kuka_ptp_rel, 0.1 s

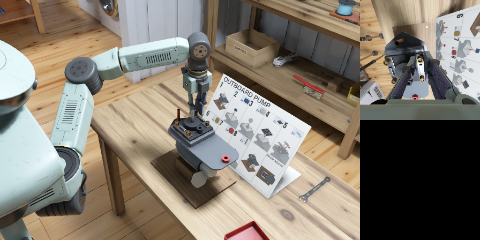R joints -56 113 83 84 68 99 -116, 758 95 262, 0 0 -100, 99 -11 0, 18. Torso joints 618. Base. Camera 112 -639 1008, 48 61 -63, 79 -61 0

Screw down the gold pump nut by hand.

PTP_REL {A1 -0.14, A2 1.35, A3 1.40, A4 0.06, A5 -1.49, A6 -1.21, A7 -12.35}
